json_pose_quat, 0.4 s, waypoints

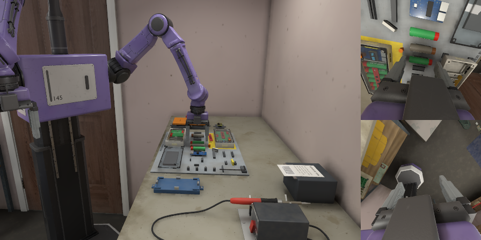R 415 -280 229, 0 0 -100, 0 -100 0, 94. L 414 430 43, 0 0 -100, -77 -64 0, 76. Base. Camera 1125 -410 439, -67 69 -27, 72 70 -1
{"right": {"position": [0.415, -0.280, 0.229], "rotation": [0.000, 1.000, 0.000, 0.000], "gripper": 0.094}, "left": {"position": [0.414, 0.430, 0.043], "rotation": [0.000, -0.905, 0.426, 0.002], "gripper": 0.076}, "base": [0.000, 0.000, 0.000]}

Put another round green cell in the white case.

{"left": {"position": [0.413, 0.431, 0.035], "rotation": [0.000, -0.905, 0.425, 0.001]}}
